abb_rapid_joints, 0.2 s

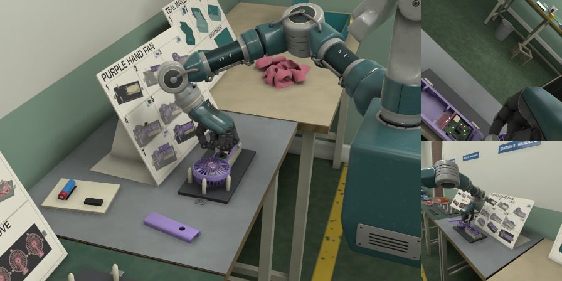R joints 109 41 -125 84 -58 106 22, 475 -257 68, -2 1 -100, -97 -23 2, 2, tips 18 34 106, 18 57 108, 6 45 66, -10 42 59, -22 41 54. Torso joints 585. Base. Camera -3 941 783, 34 -82 -47, -92 -39 1
MoveAbsJ [109.2,41.2,-124.7,83.7,-58.0,106.2,21.6], vmax, fine, tool0;
g_MoveTo 1.8;
Set_thumb [17.8,34.2,105.8];
Set_index [18.4,57.4,108.0];
Set_middle [6.4,44.5,66.3];
Set_ring [-10.4,41.5,59.4];
Set_little [-21.8,40.5,53.8];
Set_torso [584.9];
Set_base [0.0,0.0,0.0];

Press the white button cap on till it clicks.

MoveAbsJ [108.0,44.2,-125.5,80.1,-57.5,106.1,22.7], vmax, fine, tool0;
g_MoveTo 0.1;
Set_thumb [17.9,36.6,104.7];
Set_index [19.4,54.8,106.6];
Set_middle [6.4,44.6,66.3];
Set_ring [-10.6,41.7,59.2];
Set_little [-21.4,40.5,54.1];
Set_base [0.0,-0.2,0.0];
